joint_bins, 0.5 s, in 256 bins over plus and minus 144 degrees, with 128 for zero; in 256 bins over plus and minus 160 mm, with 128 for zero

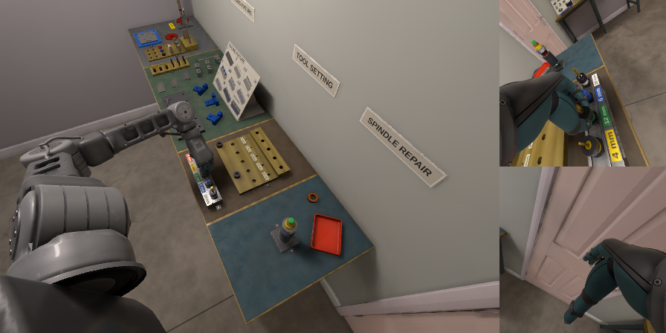R joints -1 70 49 135 85 -107 31, 345 -400 485, 0 0 -100, 100 0 0, 96, tips 15 -12 123, 21 106 124, 4 106 125, -13 107 122. L joints -43 53 35 90 100 -85 -105, 248 561 68, 0 0 -100, -21 98 0, 19, tips 15 -29 124, 24 -64 125, 6 -62 125, -10 -43 56. Torso joints 689. Base. Head 63 56. Camera 192 64 782, 25 50 -83, 89 -45 0

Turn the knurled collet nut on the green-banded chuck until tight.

128 128 128 128 128 128 128 255 128 128 128 128 128 128 128 128 128 128 128 128 123 118 136 136 124 140 149 77 128 134 128 128 123 128 128 121 128 128 128 129 127 128 128 128 128 128
